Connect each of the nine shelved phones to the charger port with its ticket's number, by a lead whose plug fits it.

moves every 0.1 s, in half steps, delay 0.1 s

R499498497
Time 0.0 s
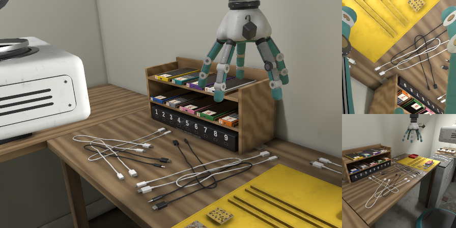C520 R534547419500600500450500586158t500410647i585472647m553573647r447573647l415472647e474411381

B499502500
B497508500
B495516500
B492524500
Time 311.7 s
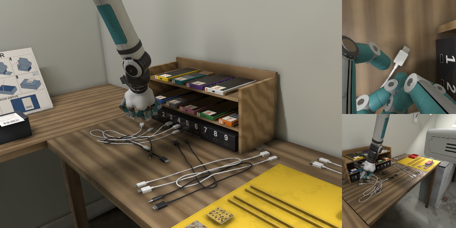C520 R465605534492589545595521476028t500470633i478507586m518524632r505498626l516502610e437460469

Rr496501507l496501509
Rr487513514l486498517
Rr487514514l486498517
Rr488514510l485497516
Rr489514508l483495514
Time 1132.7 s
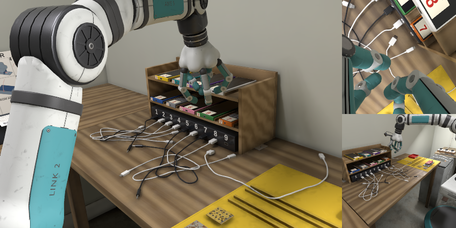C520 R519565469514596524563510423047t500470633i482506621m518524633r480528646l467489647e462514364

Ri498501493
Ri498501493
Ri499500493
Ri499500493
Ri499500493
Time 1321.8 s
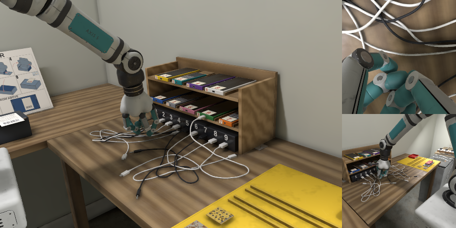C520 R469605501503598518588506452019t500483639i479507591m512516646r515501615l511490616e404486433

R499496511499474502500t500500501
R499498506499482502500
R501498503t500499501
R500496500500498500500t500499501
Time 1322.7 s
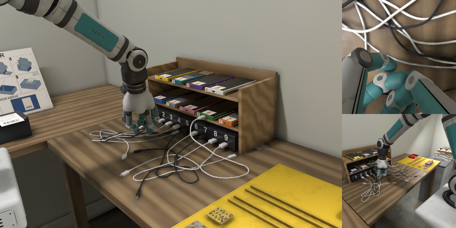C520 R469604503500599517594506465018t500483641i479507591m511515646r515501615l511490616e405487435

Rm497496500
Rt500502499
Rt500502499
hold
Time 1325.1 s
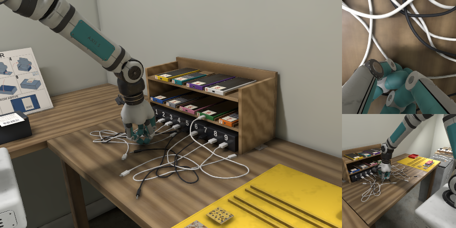C520 R469611497506598518596499473005t500493644i479507590m506508647r515501615l511491616e405487433

R480498478500534500500t500499500
R480500478500536500500
R480498478500536500500t500499501
R479498479500534500500
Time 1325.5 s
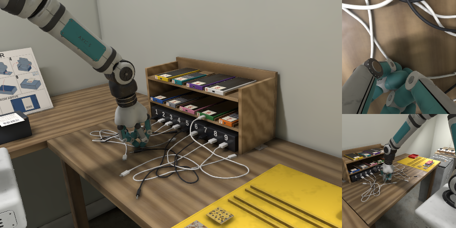C520 R465611493510598516586499449005t500492644i479507590m506507646r515501615l511491616e400485430

R484498484500528500500
R491494488500522500500t500499501
R496480495500512500500
R502464501500504500500
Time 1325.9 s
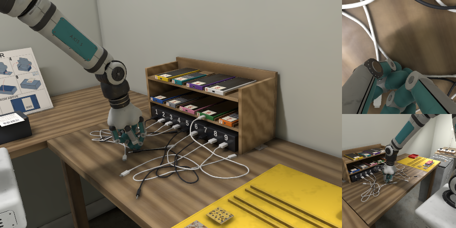C520 R462611489514598513573499432006t500491646i479507590m506508646r515501615l511491616e397483427

R505460503
R503464502
R501478498
hold
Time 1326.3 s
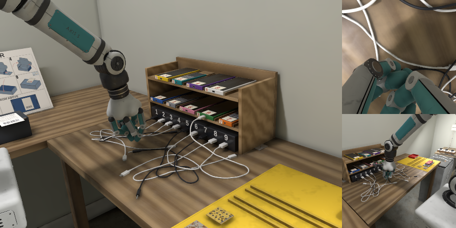C520 R463602490514598513572499430007t500491646i479507590m506508646r515501615l511490616e394482424

R501498498
hold
hold
hold
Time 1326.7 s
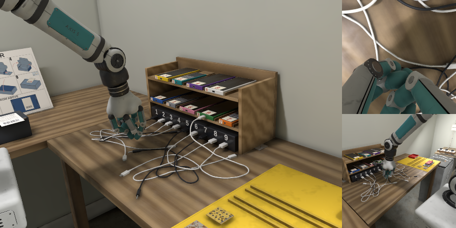C520 R463602490514598513572499430007t500491646i479507590m506508646r515501615l511490616e394482425

hold
hold
hold
hold
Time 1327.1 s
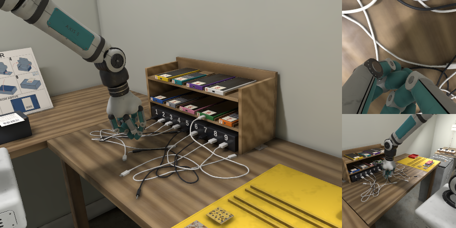C520 R463602490514598513572499430007t500491646i479507590m506508646r515501615l511490616e394482425

hold
Rt500481502m506509500
hold
Rt500481501
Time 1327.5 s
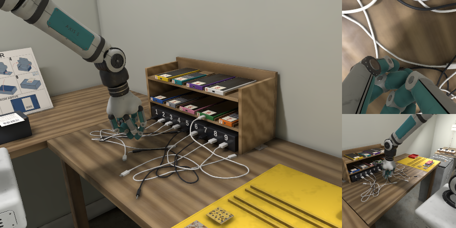C520 R463602490514598513572499430015t500482647i479507590m508511646r515501615l511490616e394482425

Rt500482499
Rt500482498
Rt500487497
hold
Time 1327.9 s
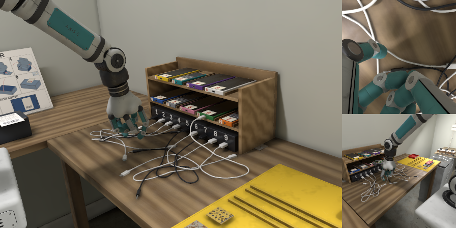C520 R463602490514598513572499430035t500458647i479507590m512516646r515501615l511490616e394482425

Rt500498499
Rt500499500
Rt500498501
hold
Rt500498501
R499500502503500499500
R502502522514500496500
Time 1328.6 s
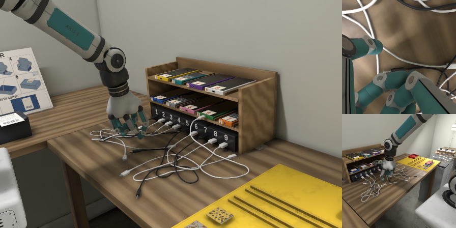C520 R463602490514598513572499430039t500453646i479507590m512516646r515501615l511490616e394482425

R504506546525500491500
R506506556532500488500
R506506551532502488500
R502502529520502493500
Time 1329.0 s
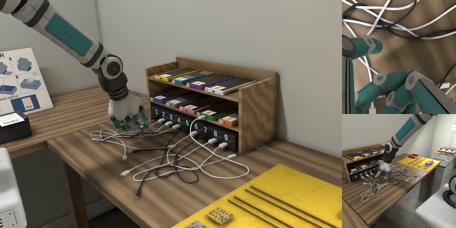C520 R464604501520593531572507431039t500452646i479507590m512516646r515501615l511490616e394482425

R500500509
hold
R499498497
Rt500494500m497497500
Rt500517500
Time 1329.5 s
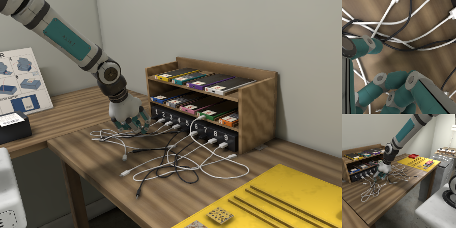C520 R464604504522591536571510431039t500452646i479507590m512516646r515501615l511490616e394482426

Rt500520502m498497500
Rt500520502
Rt500519499
Rt500513498
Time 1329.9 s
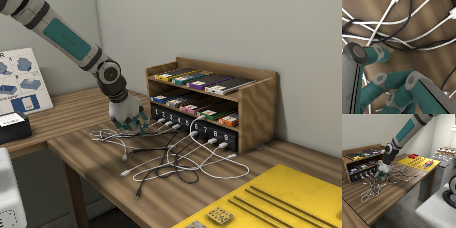C520 R464604504522591536571510431024t500471648i479507590m510513647r515501615l511490616e394482426

hold
Rt500503499
hold
hold
R500500500499506502500t500502499r499495496l502504496
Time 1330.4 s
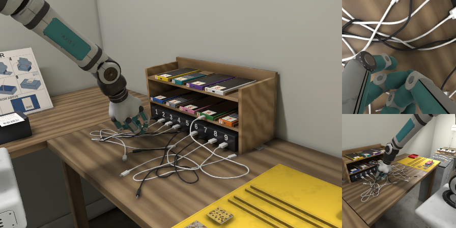C520 R464604504522591536571510431017t500482646i479507590m510513647r515501615l511490616e394482426

R501500503496514503500
R503502504495522502500
R502502505494528503500t500501499r499496496l502504496
R503502506493530505500
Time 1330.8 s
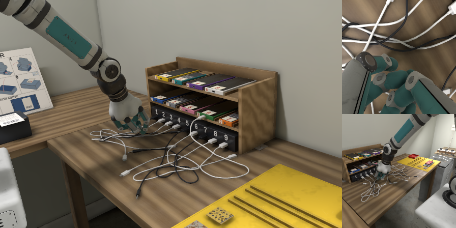C520 R465605504524592531564509424015t500484645i479507591m510513647r515501615l510490616e395483427

R504502505493532505500
R503502506494532506500t500501499
R502502505494532506500
R503504506494532506500t500501499
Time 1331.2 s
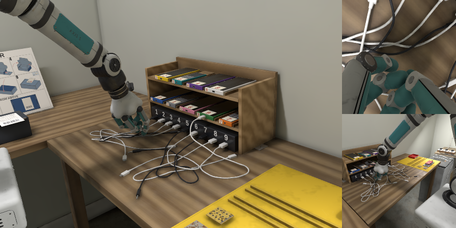C520 R465606506526594520544507410015t500485644i479507591m510513647r514501615l510490616e397484432

R503502506496532507500t500501499
R503502506495530509500t500501499
R502504505495530509500
R502506505496528507500t500500499
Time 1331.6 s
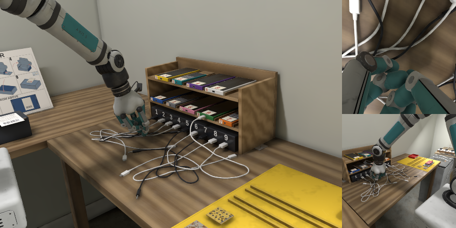C520 R466607507525596510521505402014t500486643i479507591m510513647r514501615l510490616e399486437

R502506505497524505500t500498500
R501508503498514503500t500497500
R501512498
R501510498502502501500t500499500
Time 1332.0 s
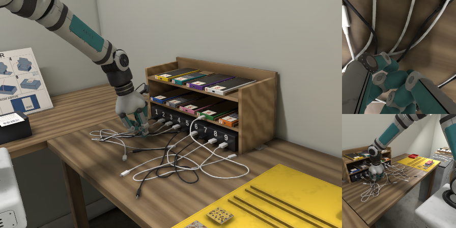C520 R466609509521598503504502400015t500485643i479507591m510513647r514501615l510490616e402488441

R499508497t500500499
R499504497t500501499
hold
Rt500501499
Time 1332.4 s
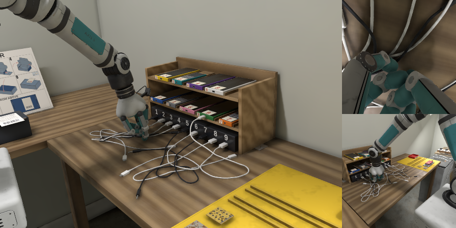C520 R467611509521598503503503400015t500484642i479507591m510513647r514501615l510490616e403489442

Rt500501499
Rt500501499
Rt500501499
Rt500501499
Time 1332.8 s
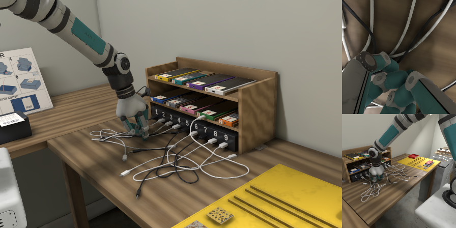C520 R467611509521598503503503400014t500486640i479507591m510513647r514501615l510490616e403489442

Rt500505499m498498500
hold
Rt500504500
Rt500505499m499498500
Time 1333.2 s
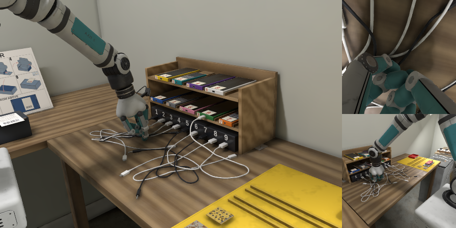C520 R467611509521598503503503400011t500490639i479507591m509512647r514501615l510490616e403489442

Rt500505499m499498500
Rt500505499m499498500
Rt500505499m499498500
Rt500505498m498498499
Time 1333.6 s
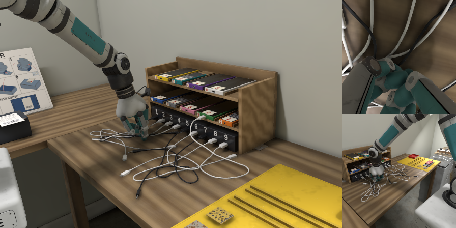C520 R467611509521598503503503400006t500495639i479507591m507510647r514501615l510490616e403489442

Rt500505498m498497499
Rm498497499l502504496
Rt500504499m498497499
Rm498497498
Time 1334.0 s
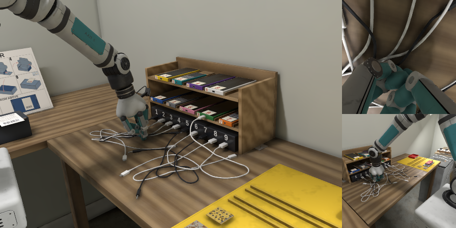C520 R467611509521598503503503400003t500496640i479507591m506508646r514502615l510491616e403489442

Rt500504499m497496498l502504496
hold
R499496497t500503498r499496496l502504496
R496492495500498500500t500502498
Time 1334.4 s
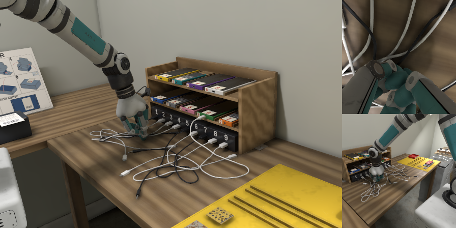C520 R467611509521598503503503400002t500496641i479507591m505507647r514502616l510491616e403489442

R491490491502494497500
R484490487502490492500t500503498
R477490483504484489500
R475492479508480486500
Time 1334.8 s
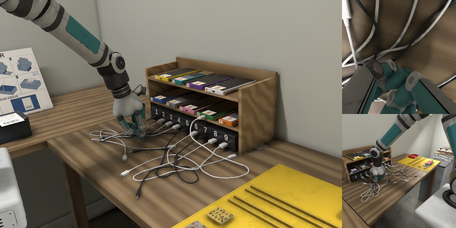C520 R464609507526596507511504401002t500496641i479507591m505507646r514502615l510491616e399486437

R474494476510476483500
R473496478509476484500
R477496483507482488500
R484496487507488492500
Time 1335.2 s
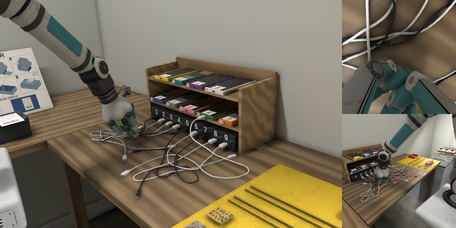C520 R459608503534593517526508404002t500496641i479507591m505507647r514502615l510491616e394483431

R491496491505492496500
hold
Rt500504497
R501500498
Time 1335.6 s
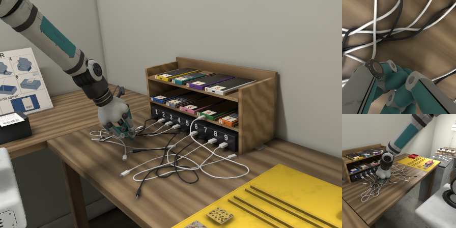C520 R457608502536591521531510406002t500496641i479507591m505507647r514502615l510491616e391482427

hold
Rt500504498
hold
Rt500503499l502504496
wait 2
Rt500496501m501502500
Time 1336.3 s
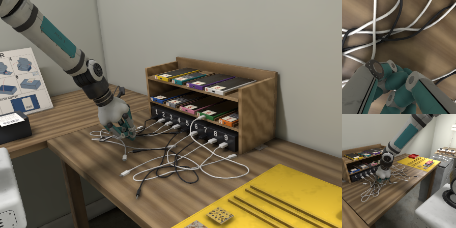C520 R458608502536591521531510406002t500497641i479507591m505507647r514502615l510492616e391482428

hold
Rm501502500
Rt500496501m501502500
Rt500496501m502502500
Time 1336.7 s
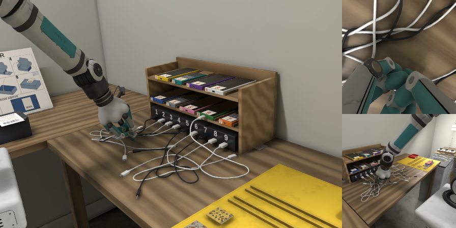C520 R458608502536591521531510405006t500492642i479507591m506509647r514502615l510491616e391482428

Rt500496501
Rt500496501m502502500
Rt500496501
Rt500496501m501502500
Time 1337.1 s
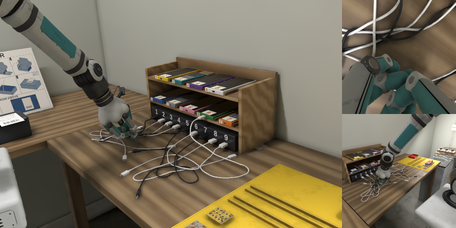C520 R458608502536591521531510405012t500487644i479507591m508511646r514502615l510491616e391482428

Rt500496501m501502500
Rt500496501m501502500
Rt500496501m501502500
R501498498499502502500t500486501m503504500r497485484l506514483
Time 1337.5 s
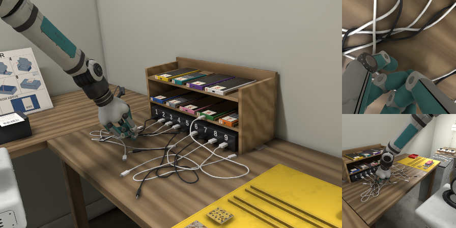C520 R458608502536591521531510406016t500482645i479507591m509513646r514502615l510491616e391482428

R507498504498506503500t500482501
R515496511494510506500t500482500
R522494519492516510500t500483499
R528492525492522514500t500490498
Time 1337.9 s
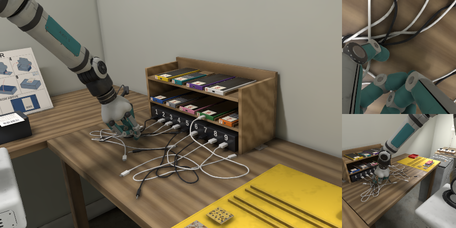C520 R460608504533593516525508404031t500463646i479507590m512516646r514502615l510492616e393483430

R531492526491524516500t500496497
R529494525491524516500t500502497
R523494520493520512500t500504497
R516494513497514510500t500504497
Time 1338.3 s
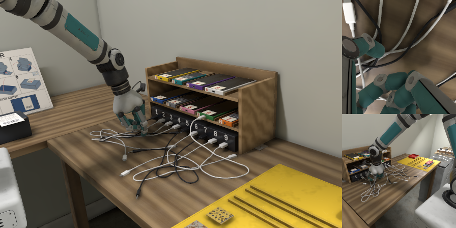C520 R466607510523597504506502400035t500458642i479507590m512517646r514502615l510492616e401488440

hold
R503496499
R499498497500500500500
hold
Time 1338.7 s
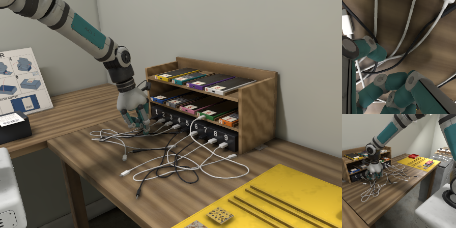C520 R467606511521598502503502400033t500461640i479507590m512517646r514502615l510492616e402489441

Rt500490501m498496500
Rt500512499
Rt500521502m498497500
Rt500521502
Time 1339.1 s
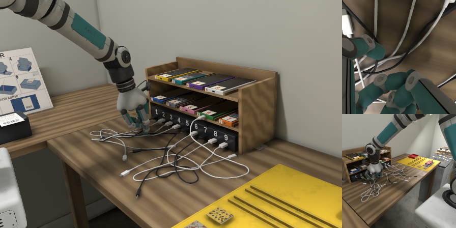C520 R467606511521598502503502400025t500469641i479507590m510514646r514502615l510492616e403489442

Rt500521499
Rt500513499
Rt500508500
Rt500501502
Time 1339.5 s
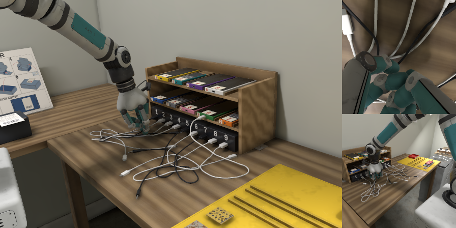C520 R467606511521598502503502400012t500489641i479507590m510513646r514502615l510492616e402489442

Rt500499502
Rt500498502
Rt500498502
Rt500498502
Rt500498502
hold
R498502499
R497510501498500499500
R496514500
R497516498498500499500
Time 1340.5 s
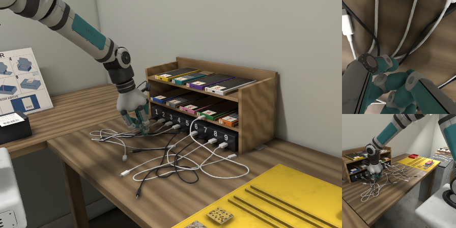C520 R467608511521598502503501400015t500485646i479507590m510513646r514502615l510492616e403490443

R497512494
R498506492
R499504490
R499504490
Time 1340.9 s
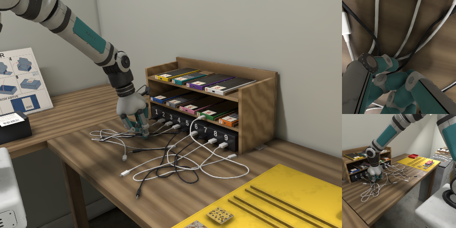C520 R467610510522598501503500400015t500485646i479507590m510513646r514502615l510492616e403490443

R498502492
R498502492
Rt500504496
Rt500506494
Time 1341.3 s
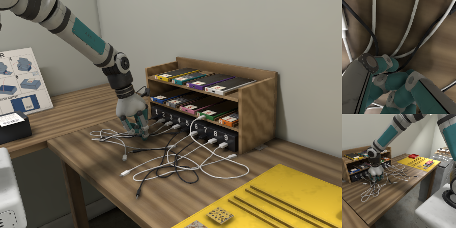C520 R466611509522598501503501400015t500485646i479507590m510513646r514502615l510492616e403490443

Rt500506494
Rt500502498
Rt500501499m499500501
hold
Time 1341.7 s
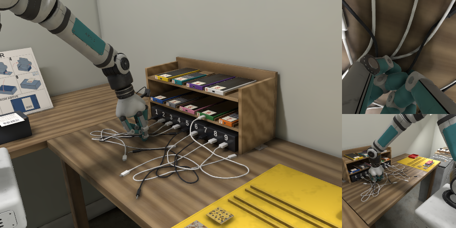C520 R466611509522598501503500400011t500491640i479507590m510513646r514502615l510492616e403490443

Rm499501502
Rt500508500m493492499
hold
Rm494492499
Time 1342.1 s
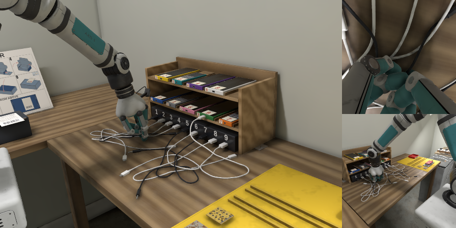C520 R466611509522598501503500400006t500494640i479507590m507511648r514502615l510492616e403490443

Rt500502501m492489495
Rt500501501m490486491
Rt500501501m489484487
Rt500501500m490487489
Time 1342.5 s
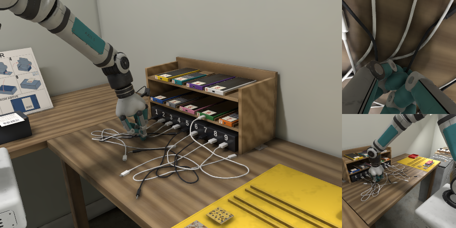C520 R466611509522598501503500400001t500496642i479507590m505506648r514502615l510492616e403490443

Rt500501500m491489490r497485485
R499500497m494494494
Rm497497497
Rm498498498
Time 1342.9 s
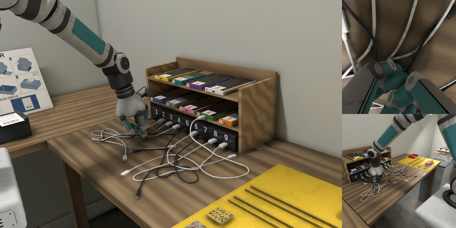C520 R466611509522598501503500400002t500495644i479507590m504505646r514502615l510492616e403490443

Rt500501500
hold
hold
R497496496t500500501
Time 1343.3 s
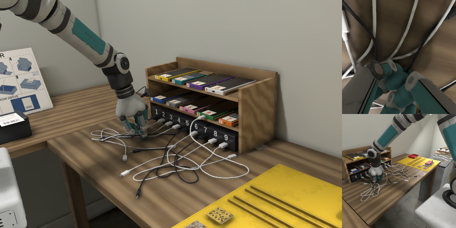C520 R466611509522598501503500400002t500495644i479507590m505506646r514502615l510492616e403490443

R496494495501498498500m495495496
R492492493503494495500t500500501m496496497
R487492490505488491500m497497498
R481492485505482487500t500501500
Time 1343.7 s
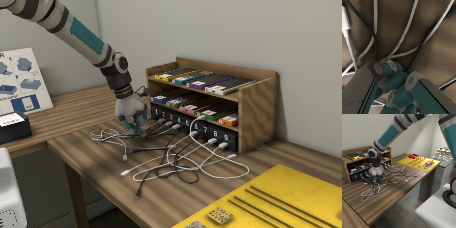C520 R465610508523597502505501400003t500493646i479507590m505506646r514502615l510492616e402489441

R479492484506478485500
R479494484509478484500t500501500
R479496484508478486500
R482496488509482489500t500501499m498498498
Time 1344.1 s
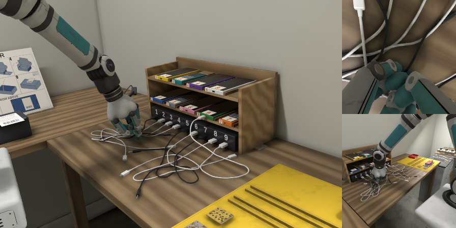C520 R461609505534593513522505403003t500492647i479507590m505506646r514502615l510492616e395484433

R487496490507486492500
hold
hold
R499498497500500500500
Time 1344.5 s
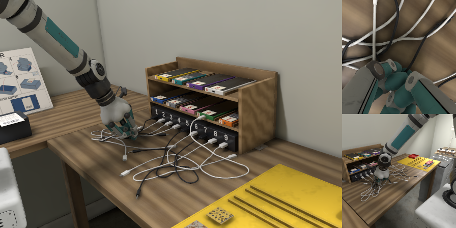C520 R459609504537591519531507405003t500492646i479507590m505506646r514502615l510492616e393483431

R499498497
hold
hold
R495494493
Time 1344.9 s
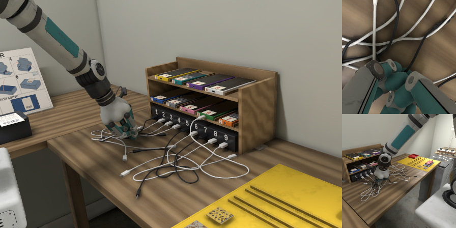C520 R459609504537591519531507405003t500492646i479507590m505506646r514502615l510492616e393483431

R490490485499500502500
R486484476497500505500
R483480472497500505500
R483480470497502505500
